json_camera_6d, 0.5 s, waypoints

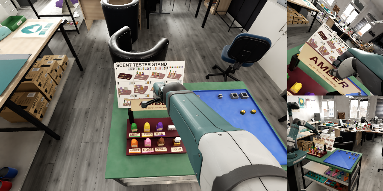R 61 20 626, -3 56 83, -6 -83 56, 0, tips 15 39 124, 21 54 125, 4 54 125. Base. Head 87 53. Camera 776, 0 -61 -80
{"arm": {"position": [0.061, 0.020, 0.626], "rotation": [-0.998, 0.034, -0.053, -0.057, -0.830, 0.555], "gripper": 0.000, "thumb": [0.015, 0.039, 0.124], "index": [0.021, 0.054, 0.125], "middle": [0.004, 0.054, 0.125]}, "base": [0.000, 0.000, 0.000], "head": [1.520, 0.920]}

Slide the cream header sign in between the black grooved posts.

{"arm": {"position": [0.061, 0.047, 0.662], "rotation": [-0.998, 0.034, -0.052, -0.057, -0.830, 0.554], "gripper": 0.000, "thumb": [0.015, 0.049, 0.120], "index": [0.020, 0.047, 0.123], "middle": [0.004, 0.050, 0.123]}, "base": [0.000, 0.000, 0.000], "head": [1.520, 0.920]}
